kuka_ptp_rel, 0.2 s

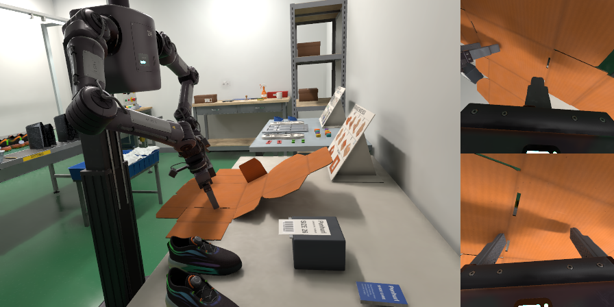R joints 27 41 -78 101 -32 -46 86, 357 -75 822, 26 19 -95, -43 90 6, 110. L joints 10 67 -89 121 24 -26 85, 285 140 880, 53 -40 -75, -2 88 -48, 0. Torso joints 884. Base. Camera 674 -1042 1224, -24 94 -23, 97 23 -7

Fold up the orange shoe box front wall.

R: PTP_REL {A1 -0.78, A2 -3.00, A3 5.52, A4 -3.09, A5 -10.87, A6 -2.17, A7 10.25}
L: PTP_REL {A1 -1.13, A2 -1.09, A3 -4.14, A4 -0.09, A5 7.55, A6 0.69, A7 -4.22}
L: GRIP(0.5)
